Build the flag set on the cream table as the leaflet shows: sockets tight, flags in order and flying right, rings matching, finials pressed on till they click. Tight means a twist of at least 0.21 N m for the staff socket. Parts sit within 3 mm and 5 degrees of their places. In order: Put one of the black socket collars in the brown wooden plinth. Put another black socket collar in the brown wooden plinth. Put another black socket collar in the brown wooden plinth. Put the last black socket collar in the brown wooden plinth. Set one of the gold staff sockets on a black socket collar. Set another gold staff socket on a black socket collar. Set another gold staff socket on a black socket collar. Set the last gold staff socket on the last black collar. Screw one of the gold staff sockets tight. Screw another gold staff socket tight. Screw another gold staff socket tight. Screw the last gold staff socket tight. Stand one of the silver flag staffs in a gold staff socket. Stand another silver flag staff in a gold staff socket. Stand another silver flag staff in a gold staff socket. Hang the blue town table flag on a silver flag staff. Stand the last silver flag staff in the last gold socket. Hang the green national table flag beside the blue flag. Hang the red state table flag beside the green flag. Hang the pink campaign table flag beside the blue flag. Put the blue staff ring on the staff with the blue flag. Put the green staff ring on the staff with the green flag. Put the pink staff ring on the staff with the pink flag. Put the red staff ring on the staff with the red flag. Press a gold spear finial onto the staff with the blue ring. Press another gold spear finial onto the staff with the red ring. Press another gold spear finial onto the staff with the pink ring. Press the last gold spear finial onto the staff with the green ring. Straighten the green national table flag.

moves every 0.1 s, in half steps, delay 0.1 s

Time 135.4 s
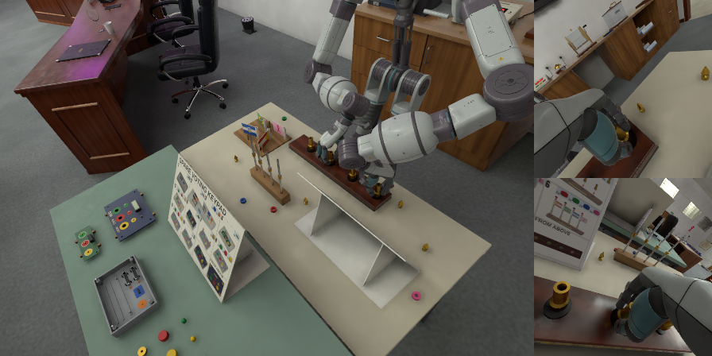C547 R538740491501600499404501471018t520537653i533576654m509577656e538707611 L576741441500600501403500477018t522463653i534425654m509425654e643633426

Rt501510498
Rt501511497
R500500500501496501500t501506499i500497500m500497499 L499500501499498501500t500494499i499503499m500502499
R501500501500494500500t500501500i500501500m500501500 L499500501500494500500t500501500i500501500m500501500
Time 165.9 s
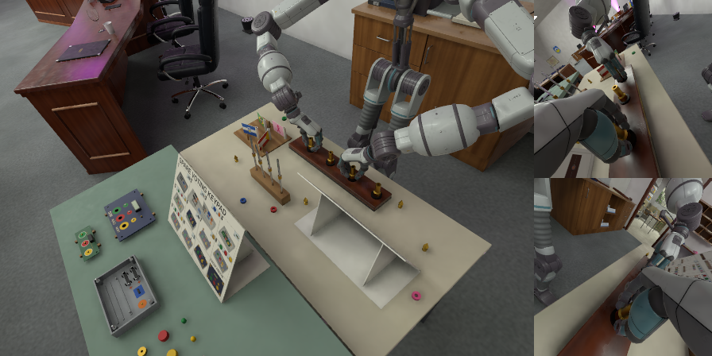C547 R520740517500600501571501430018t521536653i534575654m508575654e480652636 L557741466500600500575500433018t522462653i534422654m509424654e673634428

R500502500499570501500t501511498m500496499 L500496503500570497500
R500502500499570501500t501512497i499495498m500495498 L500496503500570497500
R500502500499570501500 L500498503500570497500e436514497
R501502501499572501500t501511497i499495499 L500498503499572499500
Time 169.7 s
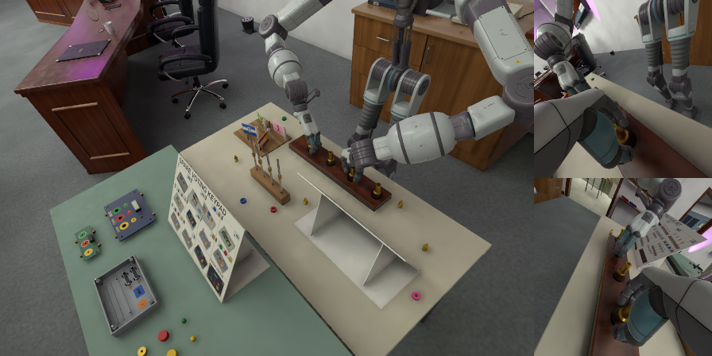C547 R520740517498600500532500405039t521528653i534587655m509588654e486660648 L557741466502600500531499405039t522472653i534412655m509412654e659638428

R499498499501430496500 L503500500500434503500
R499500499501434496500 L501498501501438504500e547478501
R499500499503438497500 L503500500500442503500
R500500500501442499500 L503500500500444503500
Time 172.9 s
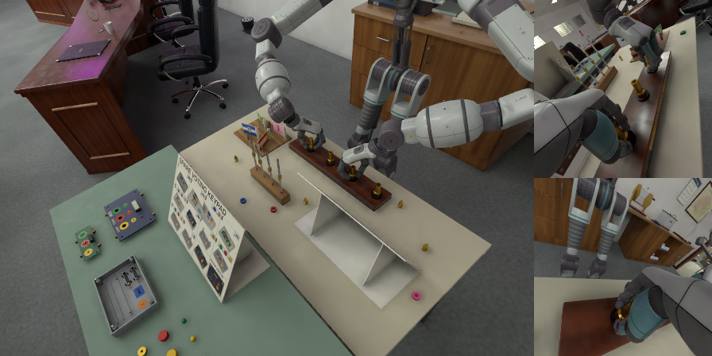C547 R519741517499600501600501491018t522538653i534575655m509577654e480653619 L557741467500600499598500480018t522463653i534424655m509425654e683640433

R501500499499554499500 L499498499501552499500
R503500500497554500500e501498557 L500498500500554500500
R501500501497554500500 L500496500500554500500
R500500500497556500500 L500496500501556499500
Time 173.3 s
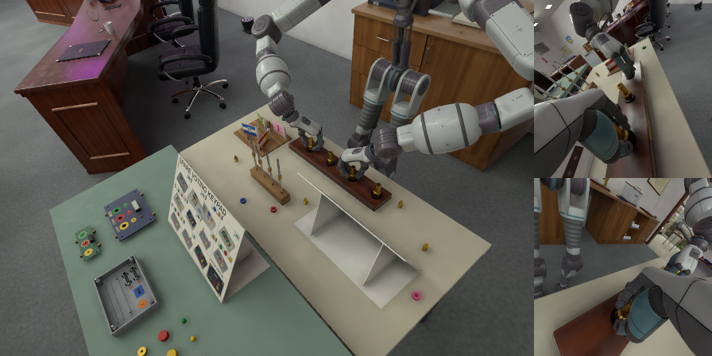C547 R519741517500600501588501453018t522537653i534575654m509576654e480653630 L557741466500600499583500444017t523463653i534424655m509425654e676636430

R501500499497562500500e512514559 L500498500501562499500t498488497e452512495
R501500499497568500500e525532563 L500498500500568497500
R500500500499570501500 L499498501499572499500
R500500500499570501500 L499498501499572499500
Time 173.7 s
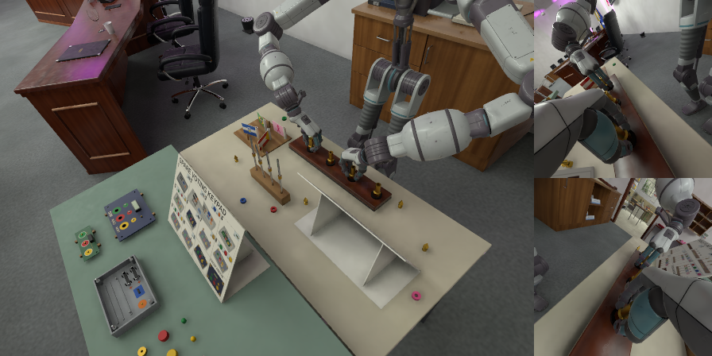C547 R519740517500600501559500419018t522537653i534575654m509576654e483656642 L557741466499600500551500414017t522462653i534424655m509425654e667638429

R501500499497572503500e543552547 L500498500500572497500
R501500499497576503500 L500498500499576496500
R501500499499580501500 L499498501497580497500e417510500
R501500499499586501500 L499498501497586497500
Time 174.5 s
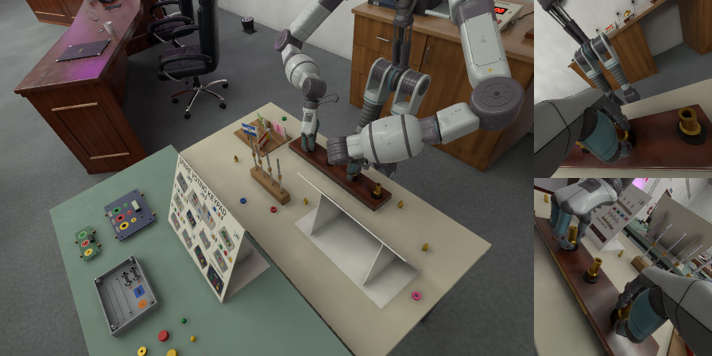C547 R519741517502600500447500415018t521537653i534574654m509576654e508685653 L557741466498600501439500421017t522463653i534424655m509425654e637643430

R503498497501596504500t503512497m500498499e591580421 L501498501494596497500e434490508
R503498497503588503500 L500498500496588499500
R503498497503572503500 L499498501497570497500
R503498497504546504500 L500498503496546499500
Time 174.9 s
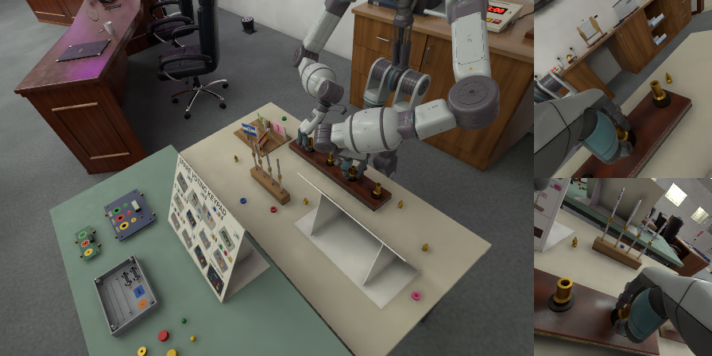C547 R519741517502600499405501467018t521537653i534574654m509577654e527701640 L557741466499600501403499476018t522463653i534424655m509425654e624641431

R501498499504520504500 L501498501496522499500
hold
R501498499503500500500t505511498 L499498501
hold
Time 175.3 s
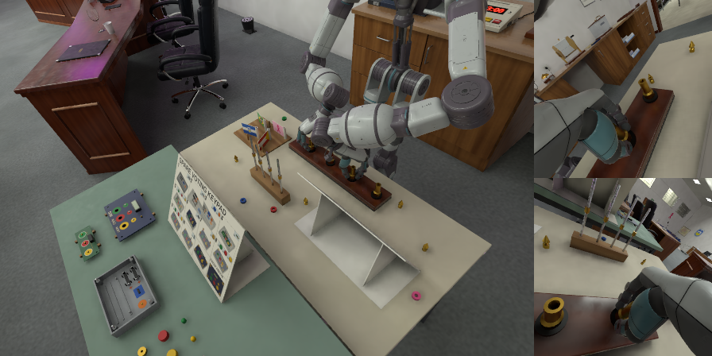C547 R519741517500600499401500488018t520537653i534574654m509577654e533705633 L557741466500600500400500497017t522463653i534424655m509425654e621641432

hold
R501498499500496500500t502506498i499497499m500498499 L500498500500496500500t499494498i499503499m500502499
R501498499500490500500t499500500i500499500m500499500e483492506 L500498500500490500500t500499500i500499500m500501500
R501498499503478500500t500499500i500501500m500501500 L500498500500480500500t500501500m500499500
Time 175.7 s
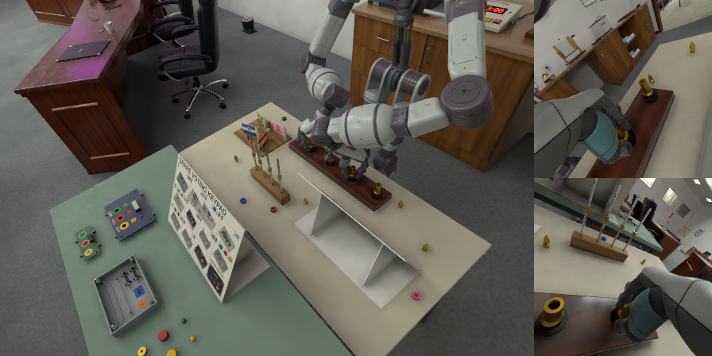C547 R519741517500600499401500487019t521537653i534575654m509577654e533705633 L557741466500600500400500496018t522463653i534424655m509425654e621641432

R500500500503466500500 L500498500500470500500
R500500500501450499500t500499500i500501500m500501500 L500500500500454500500t500501500i500499500m500499500e520502497
R500502500501434499500i500501500m500502500 L501500499500438500500
R499502501501416499500t500495500i500505500m500505500e420434568 L501500499500420500500t500504500i500495500m500495500
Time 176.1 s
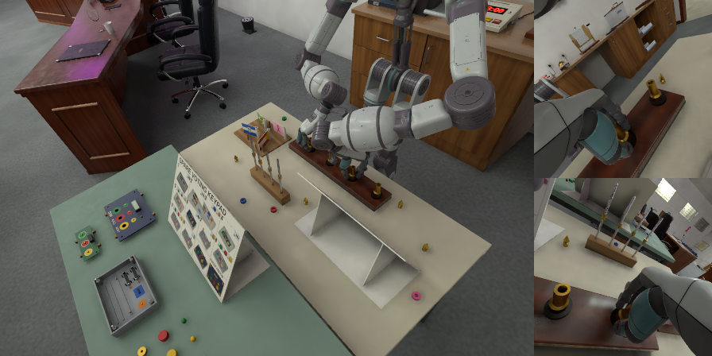C547 R519740516499600500405499470022t521535653i534576655m509578654e526701639 L557741466500600500402500479022t522465654i534422655m509423655e624642431

R500502503500404497500t500491500i500511500m500509500 L501500499501408501500t500508499i499492499m500490499
R497500503500400497500m500507500e405406561 L500500497501404501500t500508499i499491499m500489499
R500500503499398496500t500498500 L500500497501404501500t500504500i500495500m500494500
R497500503499404496500 L500500497501408501500t500500501e582494490
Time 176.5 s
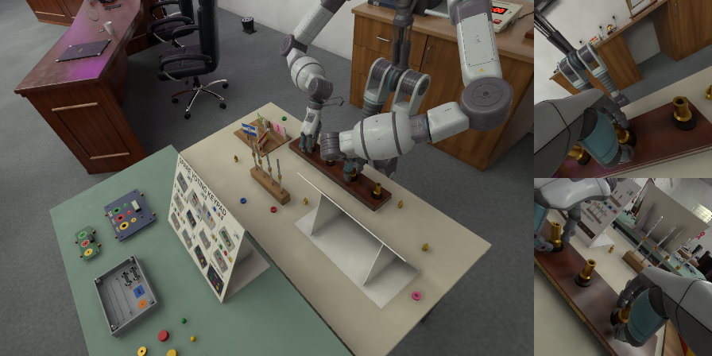C547 R520741516498600501448500415039t521527653i534586655m509587654e509685651 L557741467501600499438500422037t521472653i534414654m509414654e635644430

R497500503500412494500 L503500497503414503500t500499500
R497500503501418496500 L501498499503422503500
R494498500501424496500 L503498497503428503500
R496500501500428494500 L501498499501430504500e571484499
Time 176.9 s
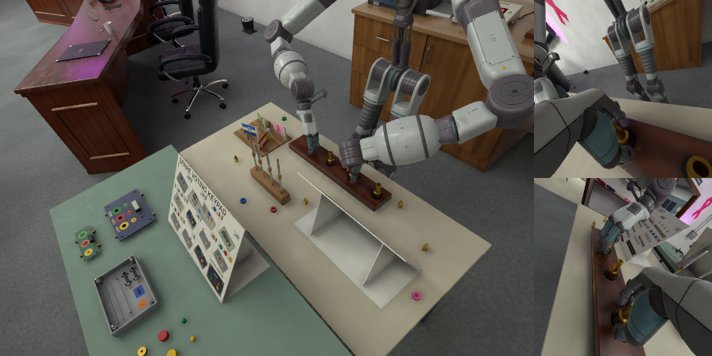C547 R520741517498600500511501401039t521528653i534587655m509588654e492667651 L557741466502600499496499400040t521472653i534412655m509412654e651643429

R497500500501430496500 L501500499500432503500
R497498500501430496500 L501498499500434503500
R500500500503428497500 L503500500503434503500
R497500500501428499500 L503500500501432504500
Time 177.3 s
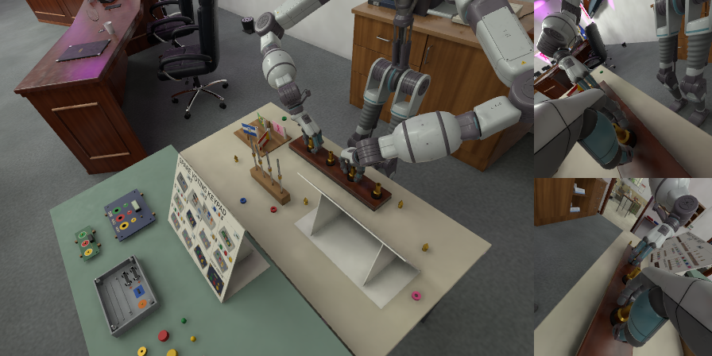C547 R520740517499600499558500419039t521528653i534587655m509588654e483656642 L557741466502600499544499410040t521472653i534412655m509412654e664640429

R501498499501430499500 L503500500500434503500
R500498500503432497500e492494431 L503500500500436503500e553500512
R500500500504434499500 L501498501500438503500e557520522
R499500499503438500500 L503500503500442503500e554532527
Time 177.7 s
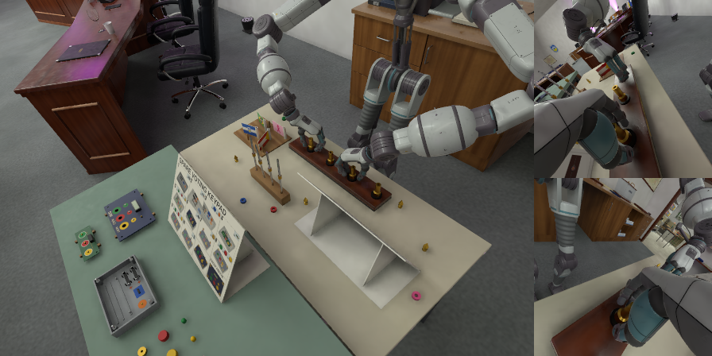C547 R519740517499600499590500457039t521528653i534587655m509588654e481654631 L557741466501600500581499441040t521472653i534412655m509412654e675638430

R499498499503440500500 L501500501499444501500
R500500500503440500500 L501500501499444501500
R500500500503438500500 L500500500499442501500
R500498500503436500500e503486425 L500500500499440501500
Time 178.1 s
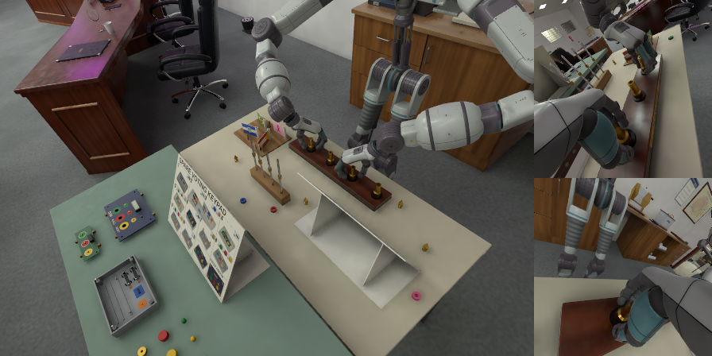C547 R519741517500600498600500500039t521528653i534587655m509588654e481653617 L557741466501600501598499480040t521472653i534412655m509412654e684644435

R500498500504432501500t500504500i500498500m500499500 L500500500499438501500t500499500i500503500m500502500
R499498499504422501500t500507500i500495500m500496500 L500500500499428501500t500496500i500506500m500505500
R501500499503412500500i500495500m500496500e510480412 L501502501497416500500m500505500
R501498499503404500500t500505500i500495500m500496500 L500500500497408500500t500496500i500506500m500505500
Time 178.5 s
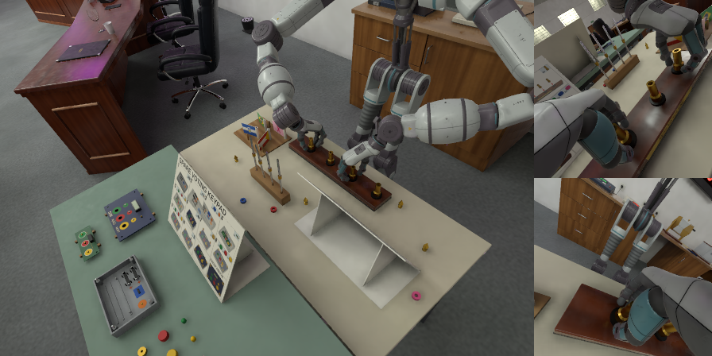C547 R519741517500600499588500548034t521531653i534585655m509586654e482651603 L557741466500600502596499526036t521471653i534415655m509414655e689654442

R500498500504400501500t500504500i500495500m500496500 L500498500496406499500t500497500i500506500m500505500
R500498500504414501500t500504500i500495500m500496500e510472432 L501500501496418499500t500497500i500506500m500505500
R500498500503434503500t500499500i500494500m500496500 L501500501496436499500t500496500i500506500m500505500
R499498501503466503500i500494500m500496500 L500500500t500496500i499501500m500505500
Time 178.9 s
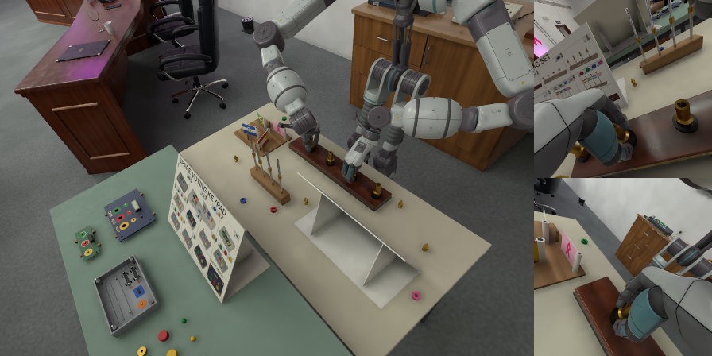C547 R520741516501600499539501592023t521536654i534579655m509581654e484646588 L557741466499600502561499579024t522467653i534423655m509421655e685673454

R500500500501496501500i499499500m500495501 L500502500496496499500t500501500m500505500
R499500499501524501500m500499500 L500500500496524499500t500499500i499504499m499501500
R500500500500546500500t501506499i499496499m500499499 L500500500499548499500t500494499i499507499m499502499
R500500500500570500500t501510498i499493498m500497498e494520544 L500500500500570500500t501490498i499508498m499503498
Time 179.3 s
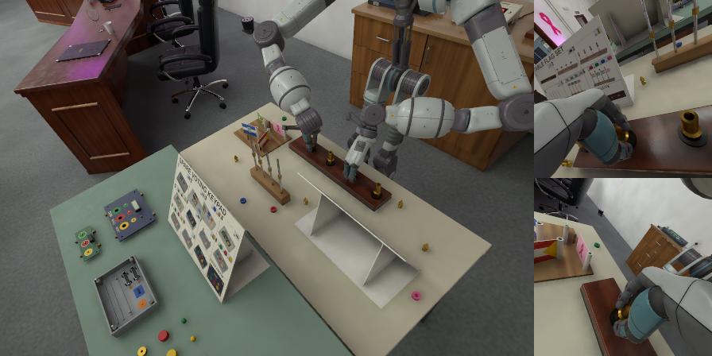C547 R519740517500600500532500595022t521535653i534577655m509578655e484645586 L557741466499600500555500583022t521466653i534423655m509424655e683676457

R500500500500586500500t501513497i499492498m500494498 L501500501500586500500t501490498m500504498
R500500500499592499500m499494498e488522572 L501500501500592500500t501489497i499507497
R500500500499590499500t501511497 L503498500501590501500t501489497i499508497
R500500500499580499500 L501498499504580501500
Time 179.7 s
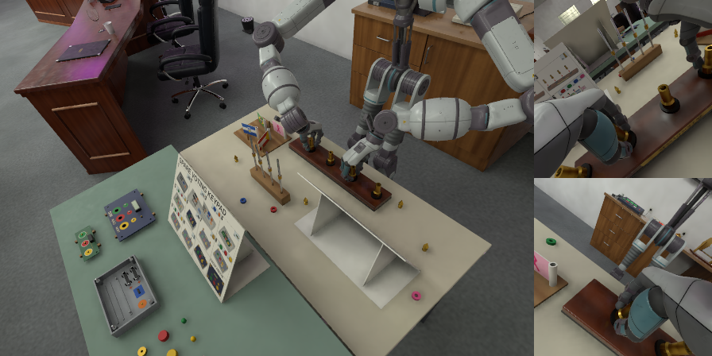C547 R519741517499600501579500562019t521537653i534575655m509578655e483649597 L557741466501600499592500539019t521464653i534425655m509425654e689660446

R501500499496568499500 L501498499504568501500m500504498
R501500499496562499500e493508568 L501498499501562501500
R501500499496558499500 L501498499501558501500
R501500499499556499500t501509498m500497498 L500498497503558500500
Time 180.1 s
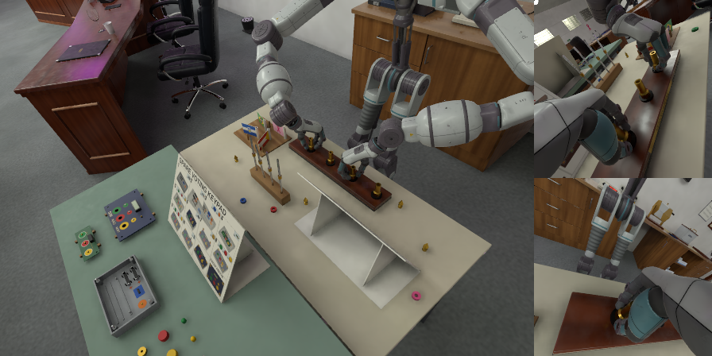C547 R519741517499600501599500513018t521537653i534575655m508577654e481653612 L557741467500600499599500488018t521464653i534425655m509425654e686646437

R500500500499556499500t501510497m500496498 L500498497501556499500
R500500500497558500500t501508498i499494498m501497499 L499498499501556499500
R501500499497560500500t500507498m501498499e501500565 L500498500501560499500
R501500499497564500500 L501498499500566500500
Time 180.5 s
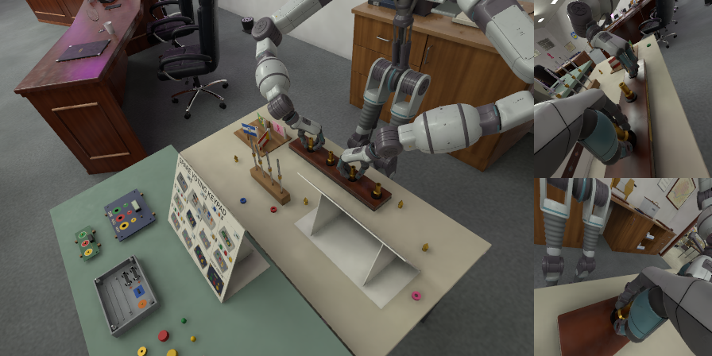C547 R519740517500600501596501471019t522537653i534575655m509577654e481654625 L557741466500600499586499449018t522463653i534424655m509425654e679641433

R499500499497566500500t501509498 L499498499500568500500
R500500500497568500500t501511498m499497499 L499498499501568499500
R500500500497570500500t501512497i498493498m499496499 L499498499501570499500
R499502499497570500500 L500498500500572497500e432514495
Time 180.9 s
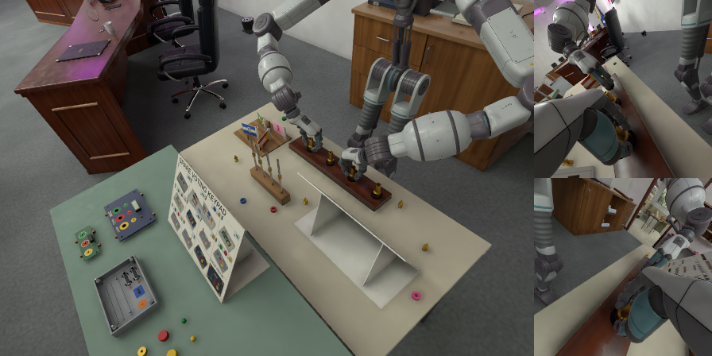C547 R519740517500600501571501430019t521537653i534575655m509577654e482654638 L557741466499600500552500415018t522463653i534424655m509425654e670644432

R500502500497570500500 L500498500499570499500
R500502500499568501500 L499498499499570499500
R500502497499572501500 L500498500500572497500
R500502497499578501500 L500498500499576496500e419508500
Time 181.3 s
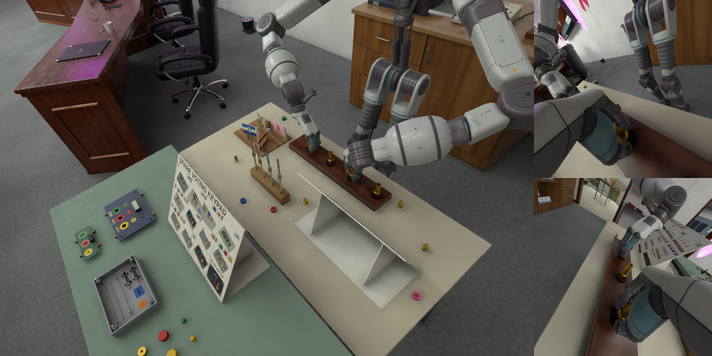C547 R519740517500600501528500404018t521537653i534575655m508577654e486659648 L557741466499600500504500400018t521463653i534424655m509425654e657648432

R500500500499582501500 L500498500497582497500
R500500500500588503500 L500498500497590497500
R500500497499594504500 L500498500499594499500e417498505
R500500497500598506500 L500500500497596497500
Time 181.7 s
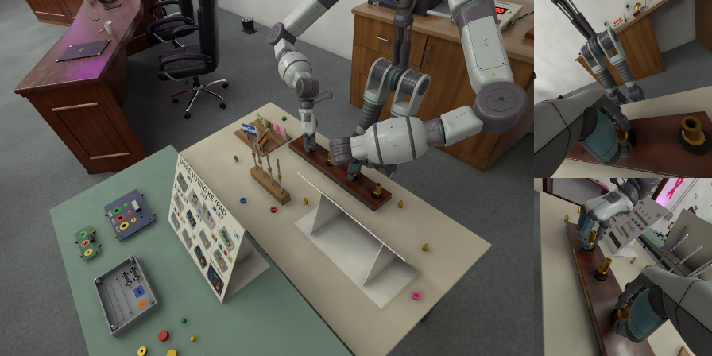C547 R519740517502600500470501405018t521536653i534574655m508576654e499676653 L557741466499600500447500415018t521464653i534425655m509425654e642649432

R501500499501598504500e587590445 L500498500496596499500
R501500499501596504500 L499498501496596499500
R501500499503590503500 L499500501497590497500e446476501
R501500499503574503500 L499498501499574499500e448458494
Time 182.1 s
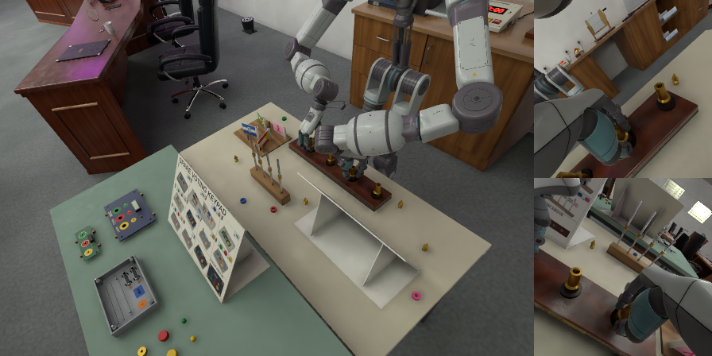C547 R519740517501600499415501447019t521536653i534574655m508576654e518695644 L557741466499600500405499468018t521464653i534425655m509425654e629648433

R501500499503552503500 L499498501499552499500m500503499e456452491
R503500500503526503500 L499498501499526499500
hold
L499500501500502500500
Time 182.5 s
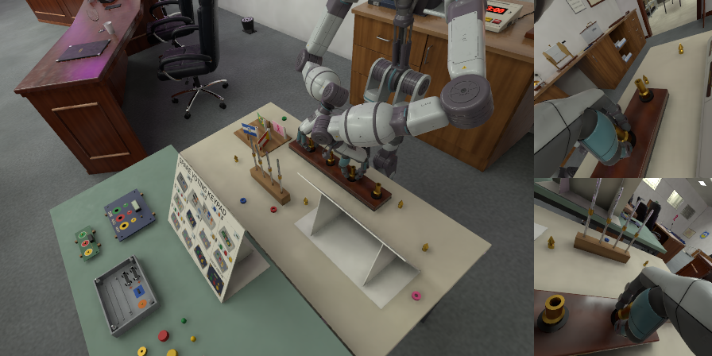C547 R519741517500600499401500485019t520536653i534574655m508577654e529703634 L557741466500600500400500507018t522464653i534425655m509425654e621640432

hold
hold
hold
R500498500501496499500t503510498i499494498m500497499 L501498501500496500500t500491498m500503499
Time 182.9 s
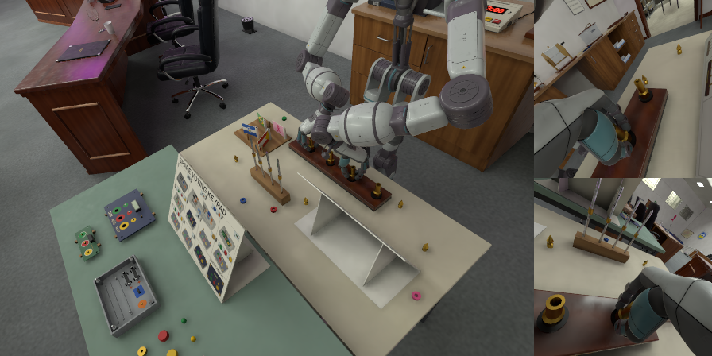C547 R519741517500600500401500485018t520537653i534574655m508577654e529703634 L557741466500600500400500508018t522464653i534425655m509425654e620640432

R500498500501490499500t501504499i500498499m500499499 L501498501500490500500t500496499i499503499m500501499
R500500500500480500500t500499500i499500500m500500499 L500498500500480500500t501500500i500499500m500499500
R500500500500468500500i500501500m500501500e466476529 L500498500500468500500t500501500
R500500500500450500500t500499500 L500500500500450500500i500499500m500499500
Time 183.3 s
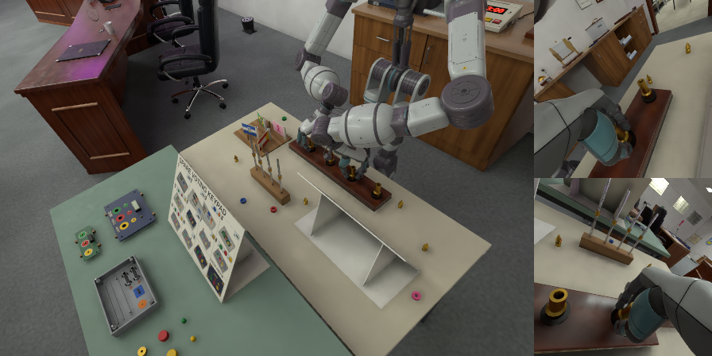C547 R519741516500600500403500474021t520535653i534575655m508578654e527702635 L557741466500600500400500497021t521465653i534424655m509424654e621641432

R499500501500434500500i500501500m500501501 L500500500500434500500t501500500i500499500m500499500
R499502501499418499500t499498500i500502500m500503500e423434568 L500502500501418501500t501502500i500498500m500498500e542510494
R499500501500404497500t500494500i500507500m500506500 L500498497501406501500t501506500i500493500m500493500
R497500503500398497500t500490500i500512500m500508500 L500498497503400500500t500510500i499490500m500490500
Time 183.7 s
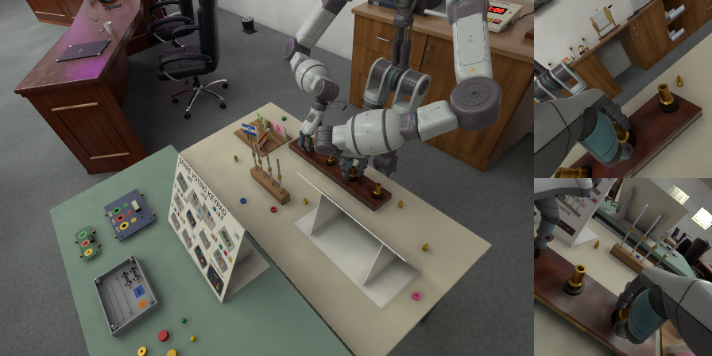C547 R520741516499600501429500430025t520533653i534577655m508580654e515692646 L557741467500600499415499448025t522467653i534422655m509422654e627643431

R499498501499400496500t501494500i500509500e410400538 L501500499503400500500t500506500e580502492
R499498501499406496500t501499500 L503500497503404503500t500501500
R497498503499412496500m501501500 L501498496503410503500t500498500
R499500501500418494500 L503500497503418503500
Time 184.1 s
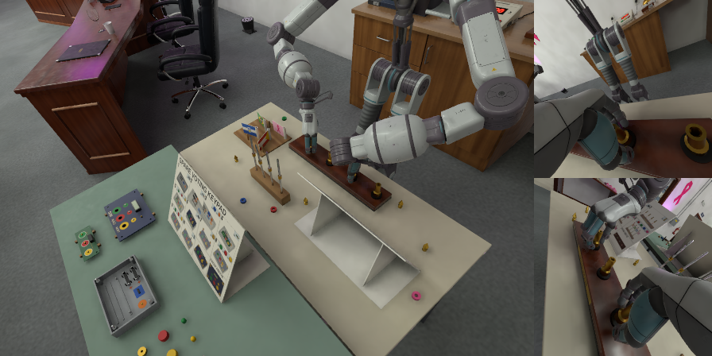C547 R520740516498600501492501400040t521527653i534588655m508587655e496672652 L557741466501600499469499405041t522473653i534412655m509412654e642644430

R497498500500426494500t500501500 L501500499501426501500e573486496
R496498499500430494500 L501498499500432503500
R496500501501432496500 L500498497501432504500
R497500500501432496500 L503500500501432504500
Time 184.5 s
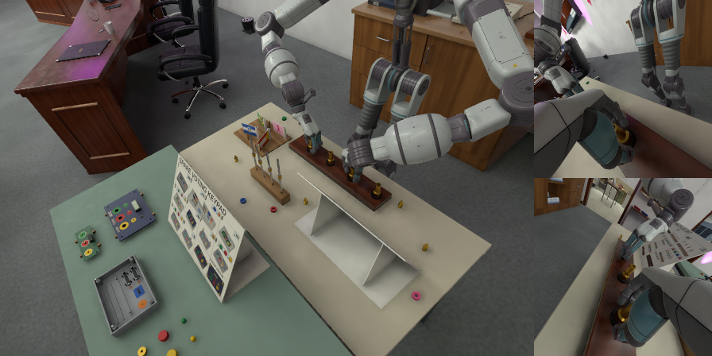C547 R519741517498600500545500411039t521528653i534588655m509588655e484656646 L557741466502600499522499403039t522472653i533412655m509412654e657642429

R501498499501432496500 L501498499501432504500
R501498499503434497500 L500498500500434503500e555476501
R501500499503436497500 L501500501500436503500
R499500499501438499500 L501500501500438503500
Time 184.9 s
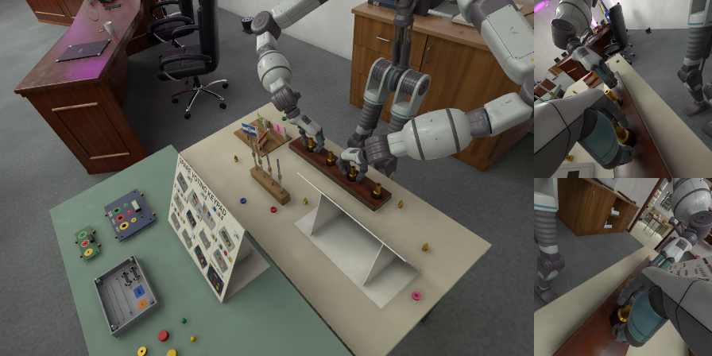C547 R520740517499600499581500442039t521528653i534588655m509588655e480652635 L557741466502600500566499425039t522472653i533412655m509412654e669638429

R500500500503438500500 L503500500501440501500e547498509
R500500500503442500500 L501498501500444503500e548518519
R499498499503444500500 L503500500500446503500e548528525
R499498499503444500500 L501500501500446503500
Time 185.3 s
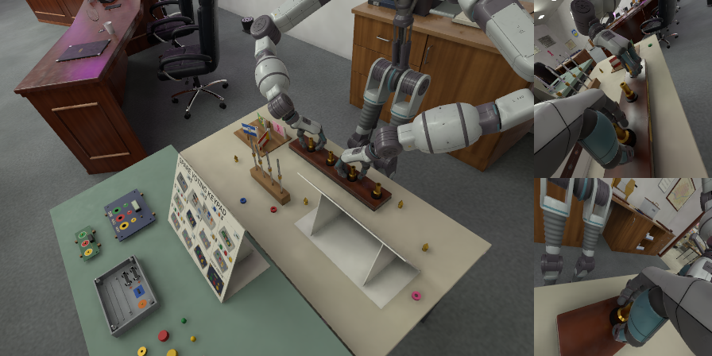C547 R519741517500600499598500481039t521528653i534588655m509588655e480652624 L557741466502600501591499459039t522472653i534412655m509412654e678638431

R501500499503442500500e499490432 L500500503499444501500
R500502500503440500500 L500500503499442501500
R500500500503440500500 L500500500499440501500
R500498500503434503500t500503500i500495500m500497500 L500500500497434503500t500497500i500504499m500502500
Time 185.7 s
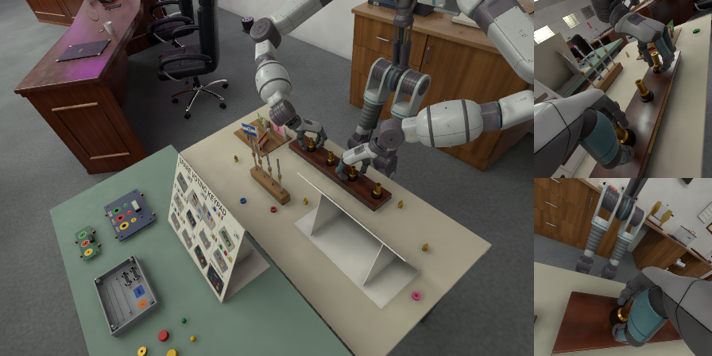C547 R519741517501600499597500524039t521528653i534588655m509588655e480650611 L557741466501600502600499500039t522472653i533412655m509412654e686645436

R500498500503422503500t500505500i500493500m500495500e510478418 L500500500497422500500t500495500i500506499m500505500
R501500499504410501500i500493500m500495500 L501500501497410500500i500505500
R500498497504404501500t500504500i500493500m500494500e514472414 L500498500497402500500t499496500i500504500m500505500
R500502500504404501500t500504500i500493500m500495500 L500502500496404499500t499497500i500504500m500505500
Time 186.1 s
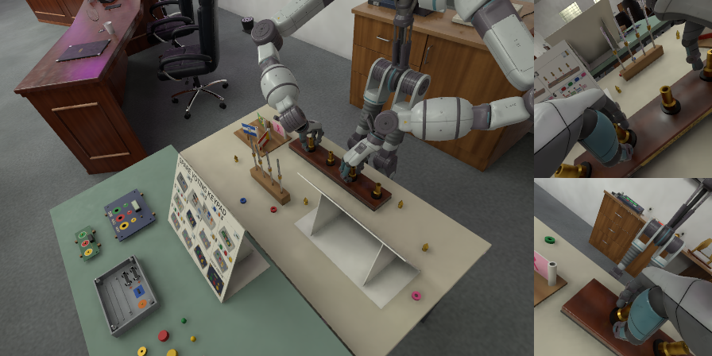C547 R519740517501600499568500574028t521533653i534580655m509582655e482647596 L557741466500600502583499556030t522468653i534418654m509417654e688658445

R499500499503418503500t500504500i500493499m500494500 L499500501496418499500t500496500i500505500m500505500e454592553
R500498500501440501500t500504500i500498499m500494500 L499500501496440499500t500496500m500505500
R500500500501472501500t500499500i499497499m500499499 Lt500501500i500504500m500505500
R499500499501502501500t500505499i499495499m500499499 L500498500497502497500i500499500m500505500
